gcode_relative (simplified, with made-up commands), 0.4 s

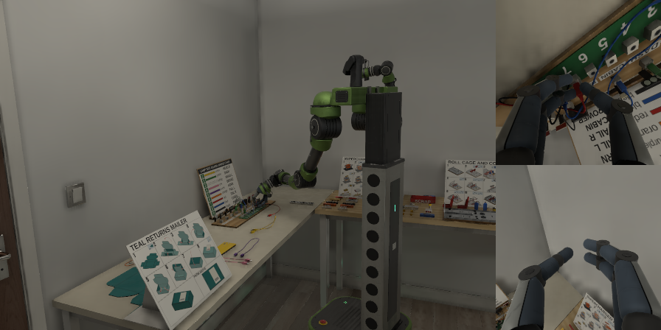R 299 -550 1601, 86 -50 -13, -49 -87 8, 15, tips 0 -16 145, 12 16 147, -12 15 147. L 694 12 825, 46 14 -88, 35 88 32, 6, tips 0 11 146, 12 -17 146, -12 -9 144. Base. Camera -866 1896 1500, 64 -75 -17, -76 -65 -4

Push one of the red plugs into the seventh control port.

T2 G91 G1 X0.1 Y0.0 Z0.5 A0.0 B0.0 C0.0 S0.0
T2 M100 (thumb) 0.0 8.6 2.0
T2 M100 (middle) 0.0 -12.4 5.7
